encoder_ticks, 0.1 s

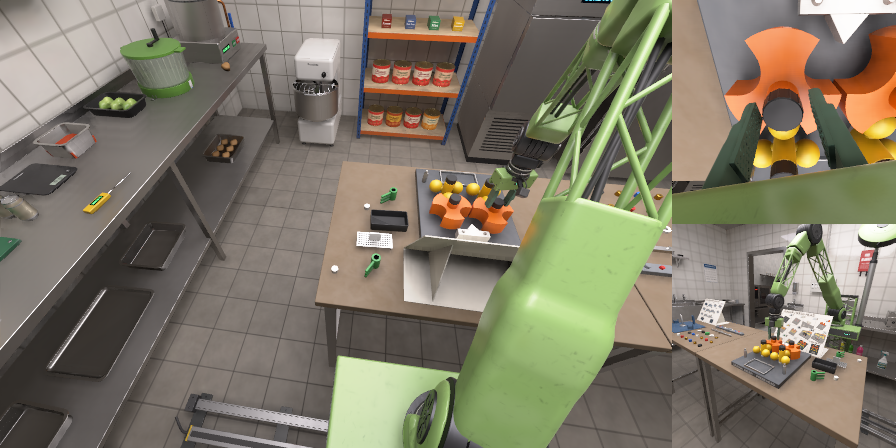R joints 20 38 116 0 26 147, 720 -237 111, 0 0 -100, -24 97 0, 50. Torso joints 715. Base. Camera 16 205 772, 64 9 -77, 13 -99 0
2272,2483,3373,2045,2338,3718,50,715,0,0,2048

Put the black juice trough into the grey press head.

2272,2473,3371,2046,2350,3719,50,715,0,0,2048
